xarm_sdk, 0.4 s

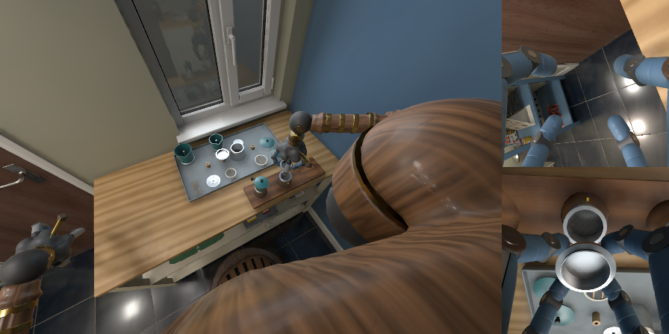R 422 -419 157, 1 0 -100, 70 72 1, 55, tips 0 -37 179, 37 0 179, 0 37 179, -37 0 179. L 560 577 155, 59 40 -70, 28 -92 -29, 90, tips 0 55 179, 54 0 179, 0 -55 179, -54 0 179. Base. Head -29 57. Camera 94 -34 859, 48 -26 -83, -48 -88 0
right.set_servo_cartesian([422.5, -419.5, 157.0, 179.7, 0.4, 135.7])
right.set_gripper_position(238)
right.move_thumb(0.0, -37.2, 178.8)
right.move_index(36.9, 0.0, 178.6)
right.move_middle(0.1, 37.0, 179.0)
right.move_ring(-37.2, 0.2, 179.0)
left.set_servo_cartesian([559.6, 577.3, 154.9, -157.7, -40.4, 2.0])
left.set_gripper_position(391)
left.move_thumb(0.0, 54.9, 178.7)
left.move_index(54.4, 0.0, 178.6)
left.move_middle(0.0, -54.5, 178.7)
left.move_ring(-54.4, 0.0, 178.6)
base.move(0.0, 0.0, 0.0)
head.move(-28.7, 56.5)

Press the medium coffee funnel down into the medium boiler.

right.set_servo_cartesian([407.9, -420.5, 110.4, 180.0, 0.0, 135.7])
right.set_gripper_position(235)
right.move_thumb(0.0, -36.6, 178.7)
right.move_index(37.1, 0.0, 178.8)
right.move_middle(0.2, 35.8, 178.9)
right.move_ring(-37.3, 0.2, 178.9)
left.set_servo_cartesian([560.5, 577.3, 154.4, -157.8, -40.3, 2.1])
left.move_index(54.2, 0.0, 178.2)
left.move_middle(0.0, -54.3, 179.1)
left.move_ring(-54.1, 0.0, 178.2)
base.move(0.1, 0.0, 0.0)
